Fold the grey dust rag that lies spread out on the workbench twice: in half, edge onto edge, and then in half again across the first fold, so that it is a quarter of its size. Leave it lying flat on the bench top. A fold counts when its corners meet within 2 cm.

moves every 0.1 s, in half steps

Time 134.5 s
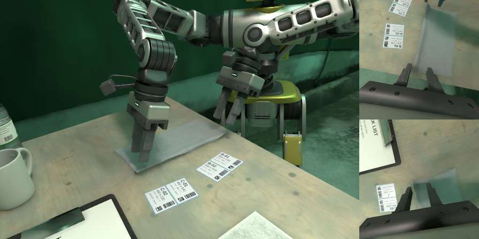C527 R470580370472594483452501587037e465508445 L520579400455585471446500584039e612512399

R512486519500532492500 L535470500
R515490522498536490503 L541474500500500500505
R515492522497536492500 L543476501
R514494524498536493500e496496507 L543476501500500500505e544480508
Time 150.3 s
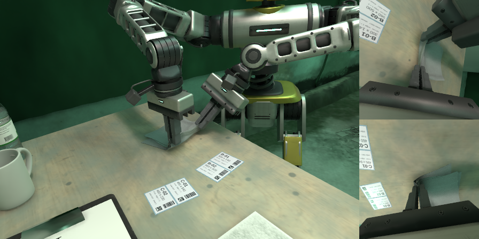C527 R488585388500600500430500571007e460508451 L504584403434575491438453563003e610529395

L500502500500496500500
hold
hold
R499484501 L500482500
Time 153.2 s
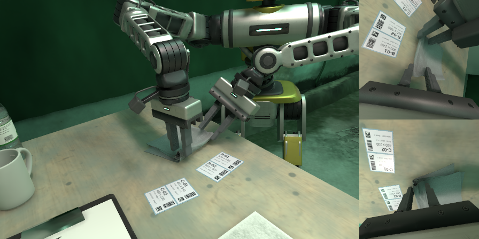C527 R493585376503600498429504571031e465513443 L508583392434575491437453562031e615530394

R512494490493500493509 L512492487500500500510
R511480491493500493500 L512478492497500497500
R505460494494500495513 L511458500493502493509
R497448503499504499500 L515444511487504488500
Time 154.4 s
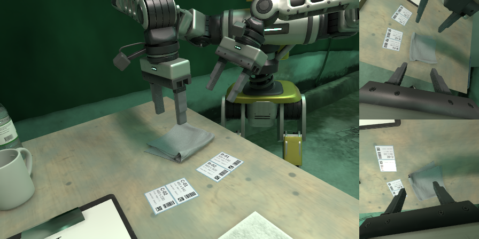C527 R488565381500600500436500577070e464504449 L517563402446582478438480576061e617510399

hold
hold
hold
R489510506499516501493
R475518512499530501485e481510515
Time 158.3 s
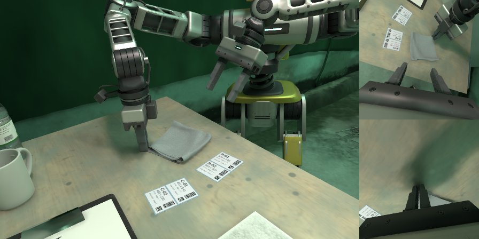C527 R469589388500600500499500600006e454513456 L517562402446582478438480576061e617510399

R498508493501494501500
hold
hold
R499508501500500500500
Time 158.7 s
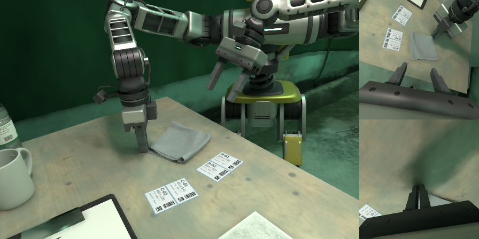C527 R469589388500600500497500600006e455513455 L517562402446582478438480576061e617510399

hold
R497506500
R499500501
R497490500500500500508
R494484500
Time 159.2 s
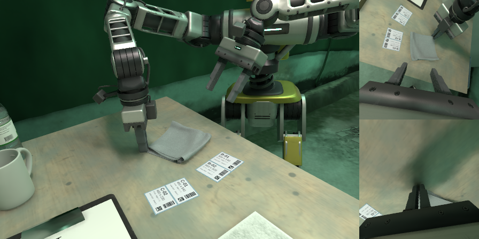C527 R469589388500600500497500600006e455513455 L517563402446582479438480576061e617510399

R492476500500500500530 L503498500500500500506
R487460499 L514490505
R484444499500500500523 L527480509500500500506e527482506
R487432499 L534476510
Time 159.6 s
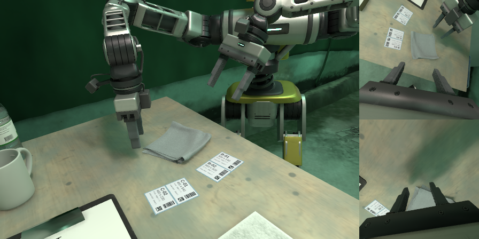C527 R466580387500600500497500600063e455510457 L520560403446582478438480576073e620508400

R489430500500500500521 L536476511500500500506
R490430499 L534476510
R492436500500500500506 L530478509
R493450499 L523484505
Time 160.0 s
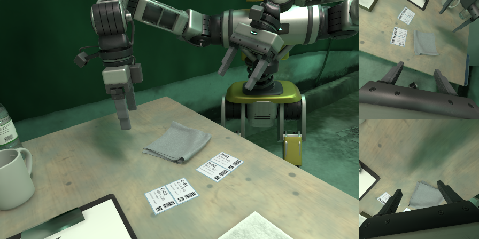C527 R464566387500600500497500600091e456505459 L527556405446582478438480576079e628506401

R496468499 L516490504501500499500
R499486499
R500496500
hold
hold
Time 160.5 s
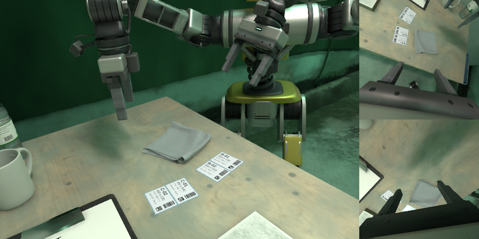C527 R463560387500600500497500600091e457503459 L530554405447582479438480576079e629505401

R506534500500502500466e491516497
R511568500500504500460e488526495
R513582501500504500460e491526492
R513574501500504500472e494522492
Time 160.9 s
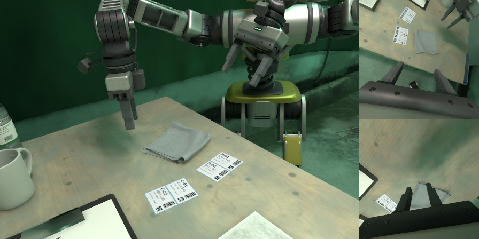C527 R465572387500600500499500600034e455508458 L530554405447582479438479576079e629505401

R511560500e495520490
R508550500500502500500
R506536500
R503522500
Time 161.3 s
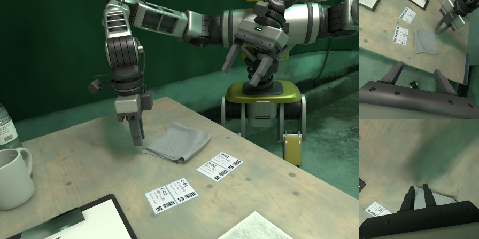C527 R467582387500600500501500600022e455511456 L530554405447582479438480576079e629505401

hold
R500502500500500500497
R500500500500500500497
hold
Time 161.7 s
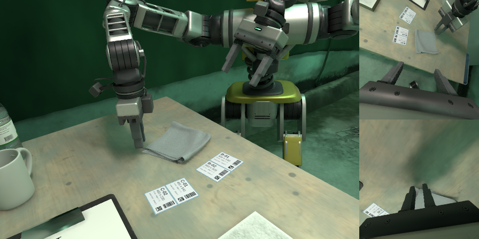C527 R467584387500600500501500600019e455511456 L530554405447582479438480576079e629505401

hold
hold
R500512500
R500524500
R500524500
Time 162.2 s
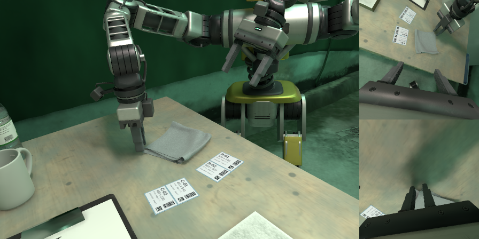C527 R467588387500600500501500600019e455512456 L530554405447582479438479576079e629505401

R500518500
R500510500
R500506500
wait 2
R497506497500498500495
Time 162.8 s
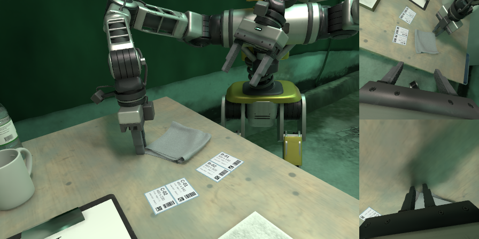C527 R467589387500600500501500600019e455513455 L530554405447582479438480576079e629505401

R493506496500496500490
R490506496500496500494
R490506496500498500497
R490506496501498501497
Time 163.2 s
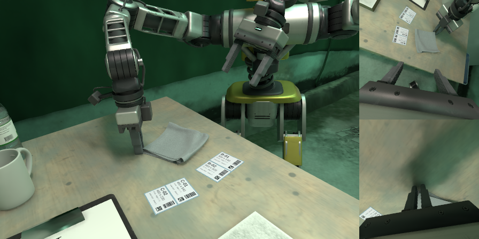C527 R466589386500600499499501600003e455513455 L530554405447582479438480576079e629505401

R489508498501496501500
R489508498500496500500
R489508498500498500500
R490508499
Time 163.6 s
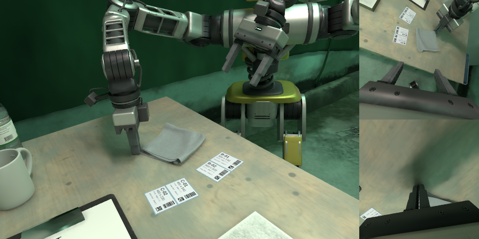C527 R464589386501600499496501600005e455514454 L530554405447582479438480576079e629505401

hold
hold
R496498502
R496490502501500501507
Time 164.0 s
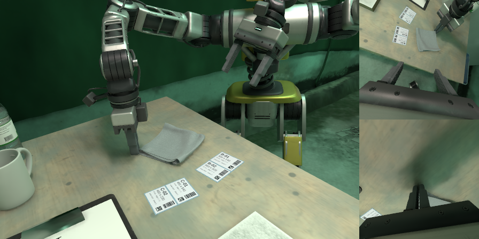C527 R463589386500600500496500600004e455514455 L530554405447582479438479576079e629505401

R492484500
R487478499500500500528
R486462498
R489442498500500500524
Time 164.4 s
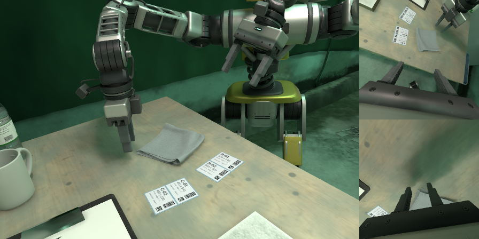C527 R461582385500600500496500600053e455512455 L530554405447582479438480576079e629505401

R494430500
R500428500500500500521e505480510
R503428500e506480505
R504434501500500500505e507478504
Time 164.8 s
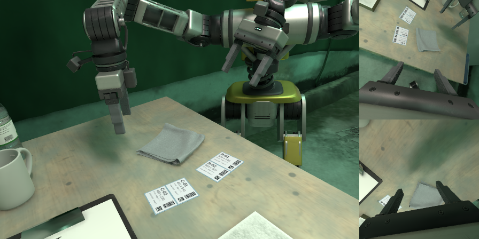C527 R460566385500600500496500600090e456507457 L530554405447582479438480576079e629505401

R506448500e509482503
R504468501
R501484499
R500496500
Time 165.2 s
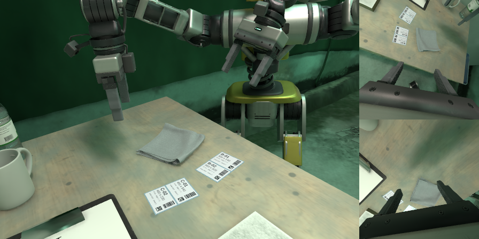C527 R461560385500600500496500600090e457504458 L530554405447582479438480576079e629505401

hold
hold
hold
hold
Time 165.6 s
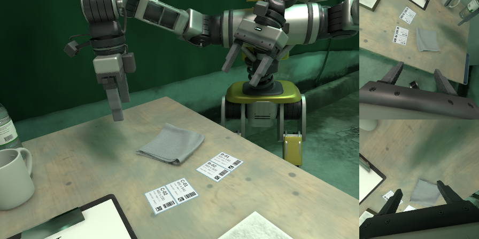C527 R461560386500600500496500600090e457504458 L530554405447582479438480576079e629505401

hold
hold
hold
hold
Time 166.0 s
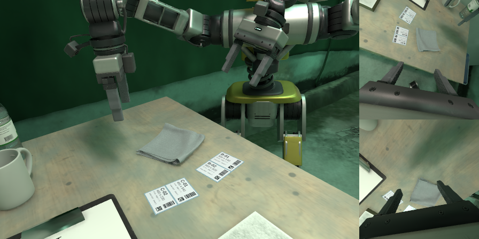C527 R461560386500600500496500600090e457504458 L530554405447582479438480576079e629505401

done
